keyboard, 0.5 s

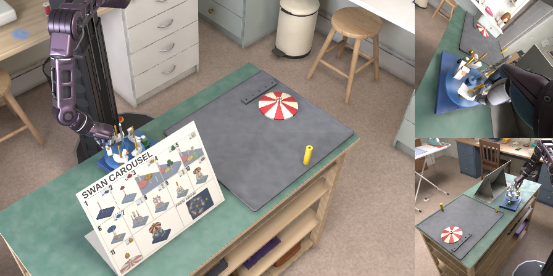R -325 1266 1126, 7 100 -6, 97 -5 23, 4, tips 12 26 105, 13 50 106, 6 37 56, -8 35 50, -18 34 45. Base. Camera 2197, 0 74 68, 100 0 0

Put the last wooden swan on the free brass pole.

> a1 r2 z4 thumb -1 -12 2 index -1 13 3
